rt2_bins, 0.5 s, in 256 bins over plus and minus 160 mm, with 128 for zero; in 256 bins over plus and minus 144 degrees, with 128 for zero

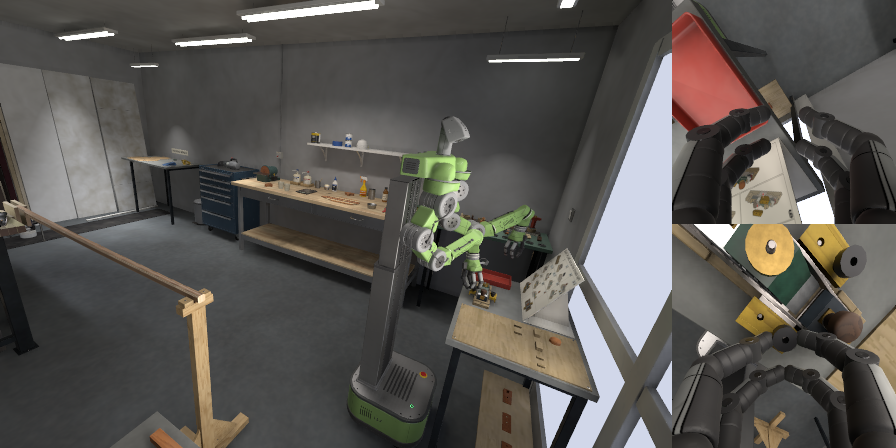R 277 81 47, 17 -10 -98, 66 -73 19, 18, tips 17 -16 146, 18 18 146, -18 6 142, -18 -5 143. L 441 476 135, 0 0 -100, 54 84 -1, 26, tips 18 21 146, 18 -21 147, -18 -21 147, -18 21 147. Base. Camera 278 -1432 766, -44 84 -32, 87 49 8

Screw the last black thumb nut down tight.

0 127 129 128 130 128 120 251 128 132 125 127 122 122 128 123 124 128 133 124 128 128 128 128 128 128 203 128 128 128 128 128 128 128 128 128 128 128 128 128 128 128
